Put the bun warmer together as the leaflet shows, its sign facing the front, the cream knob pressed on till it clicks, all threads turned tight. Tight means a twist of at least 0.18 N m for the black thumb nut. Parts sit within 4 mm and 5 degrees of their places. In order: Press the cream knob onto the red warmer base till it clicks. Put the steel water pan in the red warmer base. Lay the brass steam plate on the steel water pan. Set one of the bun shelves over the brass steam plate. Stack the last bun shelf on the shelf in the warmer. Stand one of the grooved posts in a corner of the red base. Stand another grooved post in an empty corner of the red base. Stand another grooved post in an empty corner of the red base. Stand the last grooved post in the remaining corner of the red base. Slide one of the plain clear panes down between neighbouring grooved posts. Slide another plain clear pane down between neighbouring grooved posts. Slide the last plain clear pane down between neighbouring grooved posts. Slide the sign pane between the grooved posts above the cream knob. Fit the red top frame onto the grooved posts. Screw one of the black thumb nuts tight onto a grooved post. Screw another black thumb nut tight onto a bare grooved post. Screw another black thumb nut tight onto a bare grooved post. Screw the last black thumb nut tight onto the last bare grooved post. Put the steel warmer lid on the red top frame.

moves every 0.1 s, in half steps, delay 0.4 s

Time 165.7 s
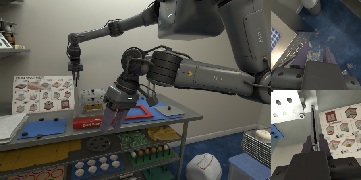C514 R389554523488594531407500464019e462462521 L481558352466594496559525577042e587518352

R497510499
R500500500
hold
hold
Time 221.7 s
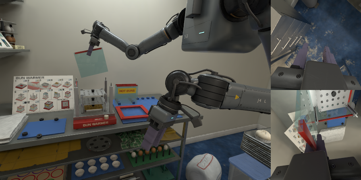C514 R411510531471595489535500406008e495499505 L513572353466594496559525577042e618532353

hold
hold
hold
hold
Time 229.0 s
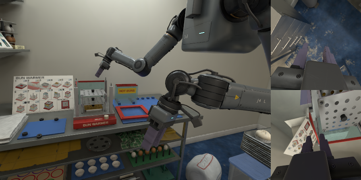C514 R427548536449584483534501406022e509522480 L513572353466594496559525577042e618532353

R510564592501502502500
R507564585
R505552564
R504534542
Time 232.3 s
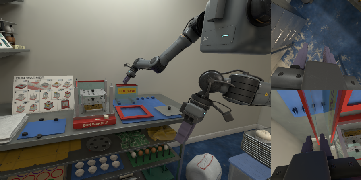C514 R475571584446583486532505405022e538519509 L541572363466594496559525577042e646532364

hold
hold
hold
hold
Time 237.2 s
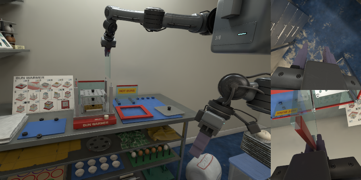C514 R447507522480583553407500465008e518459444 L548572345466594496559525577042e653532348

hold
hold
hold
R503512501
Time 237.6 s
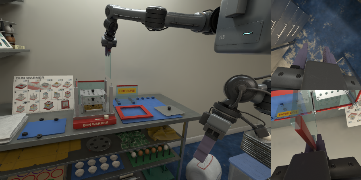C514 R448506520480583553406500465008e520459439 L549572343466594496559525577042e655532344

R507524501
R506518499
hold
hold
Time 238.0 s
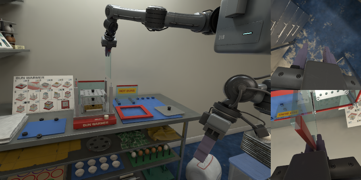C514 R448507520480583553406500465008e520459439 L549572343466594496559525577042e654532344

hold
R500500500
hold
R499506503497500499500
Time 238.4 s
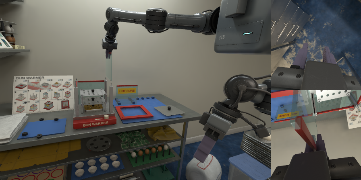C514 R449510519480583553406500465008e520461438 L549572343466594496559525577042e654532343

R496518506495500498500
R494528507
R497532504
R502526499
hold
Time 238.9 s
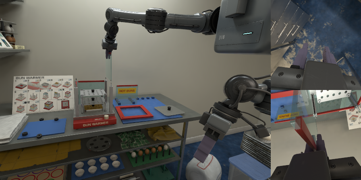C514 R449512520481583552406500465008e520461439 L549572343466594496559525577042e654532343

hold
R498498501
hold
R499500498
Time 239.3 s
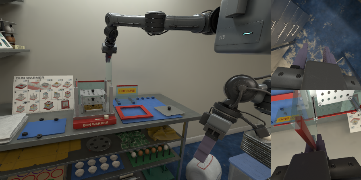C514 R449518520481584551406500465008e520464441 L549572343466594496559525577042e654532343

R498500496
R498502496
R499504498
R498506501
R497504504
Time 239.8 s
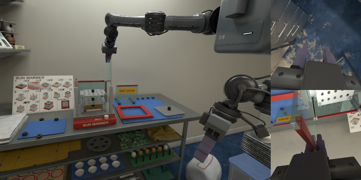C514 R448518520481584551406500465008e520464441 L549572343466594496559525577042e654532343

R498504505
R499506503
R500510500
R502508499
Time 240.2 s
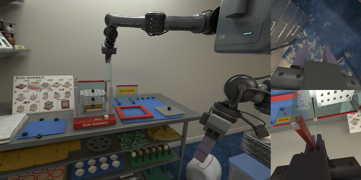C514 R448519520481584551406500465008e520464441 L549572343466594496559525577042e654532343

R500504500
hold
hold
hold
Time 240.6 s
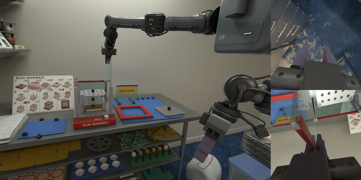C514 R448520521481584551406500465008e520465441 L549572343466594496559525577042e654532343

hold
hold
R500498500
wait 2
R501522497
R502548495503500501500
R506564493
R504568494503500501500
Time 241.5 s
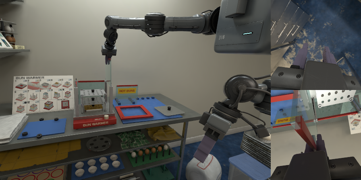C514 R448521521481584551406500465008e520465441 L549572343466594496559525577042e654532343

R502576499
R500584500
R500588500
R502586499
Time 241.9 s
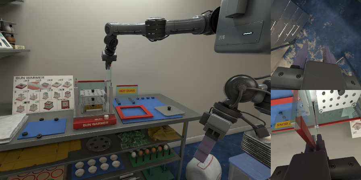C514 R449532520481583552406500465008e521471440 L549572343466594496559525577042e654532343

R502578499
R500566500
R500550500
R500536500
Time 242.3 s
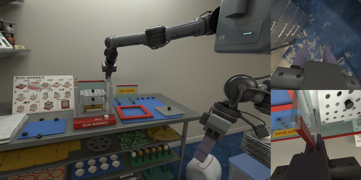C514 R449551520481583552406500465008e522480442 L549572343466594496559525577042e654532343

R500518500
hold
R500500500
hold
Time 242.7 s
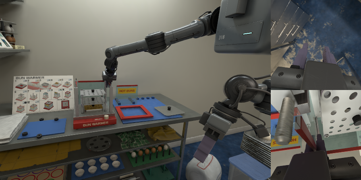C514 R449565519480583552406500465008e523486445 L549572343466594496559525577042e654532343

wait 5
R502502499500500500514
hold
hold
hold
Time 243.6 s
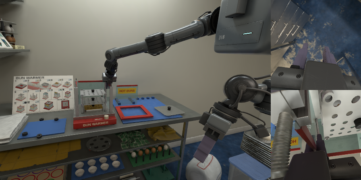C514 R449566520480583553406500465008e524487446 L549572343466594496559525577042e655532343

hold
hold
R499480503
R498448505
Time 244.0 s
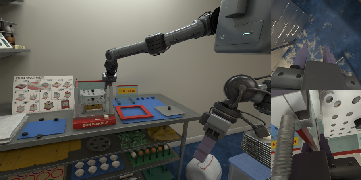C514 R449566519480583553406500465022e524487446 L549572343466594496559525577042e655532343

R494430516503494505500
R490434531508480512500
R491456551511462519500
R490474569513448527500
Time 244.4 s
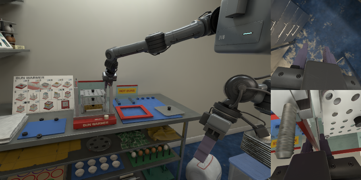C514 R449563520480583553406500465022e524487445 L549572343466594496559525577042e655532343

R501486579516438521500
R518496576521430508500
R535508570522428496500e521570559
R550520565522430485500
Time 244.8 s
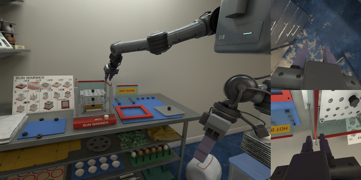C514 R447551528460576551416492446022e525487440 L549572343466594496559525577042e654532343

R558530559516434477500
R558534553509436472500
R558536548502438466500
R561538545491442458500
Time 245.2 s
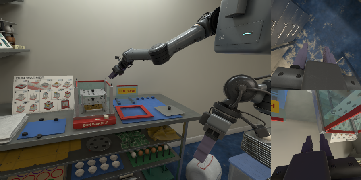C514 R452551544436569533455501411022e530500447 L549572343466594496559525577042e654532344

R559536541488448455500
R551530538489456459500
R536522525494472472500
R518510511497488488500
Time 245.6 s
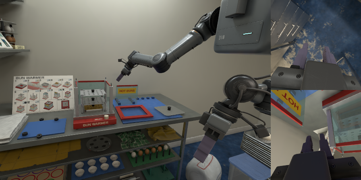C514 R465559555444582507503511401022e536513471 L549572343466594496559525577042e654532344

hold
hold
hold
hold
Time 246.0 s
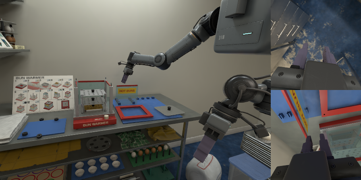C514 R474564563467594489532500405022e543512497 L549572343466594496559525577042e655532344

B500499500
B502491500
B505479500
B507471500
B507473500
B504486500
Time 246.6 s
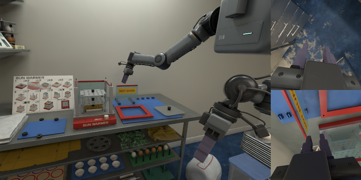C514 R474564562468594489532500405022e543512498 L549572343466594496559525577042e654532344

hold
hold
hold
hold
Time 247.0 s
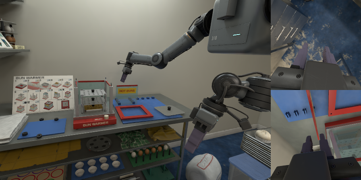C514 R470564573467594489532500405022e539512508 L545572354466594496559524577042e651532354

hold
hold
R525514502503500501500
R548528504
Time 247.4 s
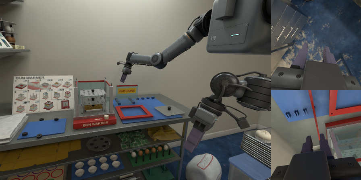C514 R470564573468594489532500405022e539512509 L545572353466594496559525577042e650532355

R550544503503500501500
R535548504503500501500
R519552502
R507554501
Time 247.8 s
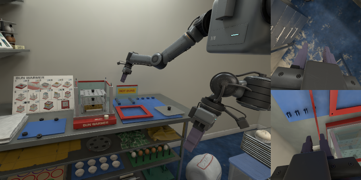C514 R472565573467594490532501405022e540514508 L545572354466594496559525577042e650532355

R498548501
R498540501500500500478
R500524500
R500510500
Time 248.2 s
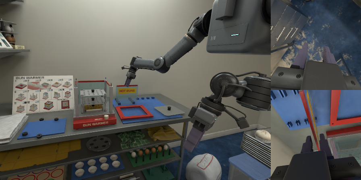C514 R480576574467594491532502405022e544518505 L545572353466594496559525577042e650532355

hold
hold
hold
hold
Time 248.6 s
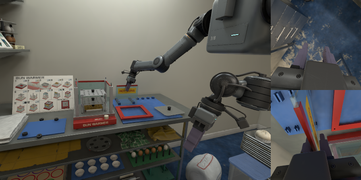C514 R480584574467594491532502405022e543517505 L545572353466594496559525577042e650532355

hold
hold
hold
R501498497
R501496497
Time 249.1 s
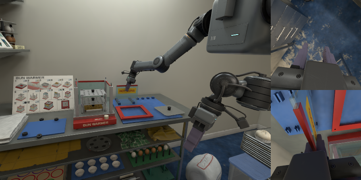C514 R480585574466594492532503405008e543517505 L545572354466594496559525577042e650532355

hold
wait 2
R502466499
R502432495500500500500
R506410475504500503500
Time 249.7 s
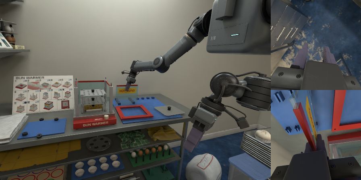C514 R480584574466594492532503405008e543518504 L545572354466594496559525577042e650532355

R513402452507500510500
R515402433509498514500
R511406424509498515500
R506406422510498517500
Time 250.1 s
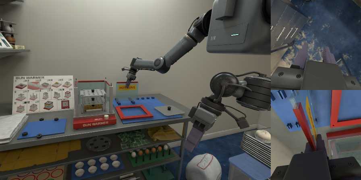C514 R481575573466594492532504405008e544519504 L545572354466594496559525577042e650532355

R499406421509498520500
R491406420508498521500e536522472
R482406420508500521500e526516479
R471414419505498520500e514508491
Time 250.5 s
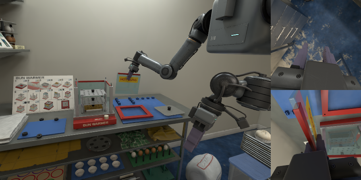C514 R483553558456590499531514406008e555529496 L545572353466594496559525577042e650532355

R458426416500498515500
R441444413496498511500
R429460410494498507500
R421468411493496503500
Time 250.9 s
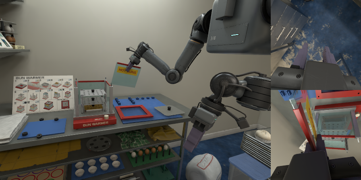C514 R481533540443582504529524408008e563534491 L545572353466594496559525577042e650532355

R416468415492496502500
R414468419492498497500
R415470416491498491500
R417472417492498482500
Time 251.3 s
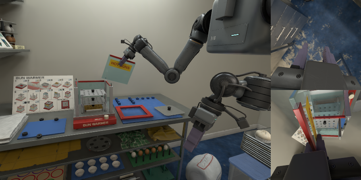C514 R467522520438578500529523407008e560533491 L545572353466594496559525577042e650532355

R421472416490498474500
R425474416490498469500
R432480417493498470500
R453496433495498476500
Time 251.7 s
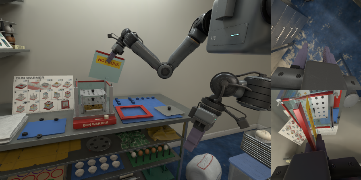C514 R449516501442582494532516407008e547525489 L545572353466594496559525577042e650532354

R476512458499500483500
R492514482500500491500
hold
hold
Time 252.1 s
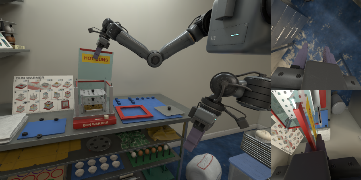C514 R433511483462592488535503406008e528507485 L545572353466594496559525577042e650532354

R500498500
R500502500
R497514499501500497500
R496526500502500495500
R496530500
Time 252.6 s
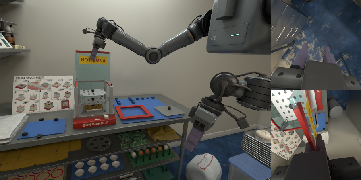C514 R432514479468594488535500406008e524502481 L545572354466594496559525577042e650532355

R498528501
R500518500
hold
hold
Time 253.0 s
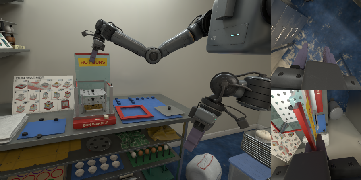C514 R431518479470595489535500407008e524502480 L545572353466594496559525577042e650532355

R500498500
hold
R503500501
R503502501
